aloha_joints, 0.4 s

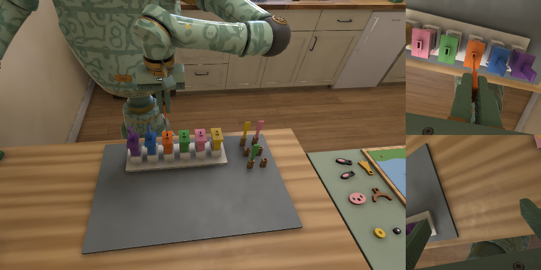R joints 26 38 0 122 118 -138 90, 427 -278 246, 30 37 -88, 0 -92 -39, 110. L joints 77 45 -75 125 125 -124 127, 363 169 227, -1 0 -100, 11 -99 0, 6. Torso joints 424. Base. Camera 850 251 626, -69 4 -72, 1 100 4
[1.336, 0.778, -1.301, 2.176, 2.189, -2.161, 2.225, 0.06, 0.446, 0.664, 0.002, 2.128, 2.063, -2.415, 1.572, 1.00, 0.424, 0.000, 0.000, 0.000]

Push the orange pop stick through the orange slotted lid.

[1.309, 0.780, -1.302, 2.175, 2.156, -2.151, 2.209, 0.00, 0.446, 0.664, 0.002, 2.128, 2.063, -2.415, 1.572, 1.00, 0.424, 0.000, 0.000, 0.000]
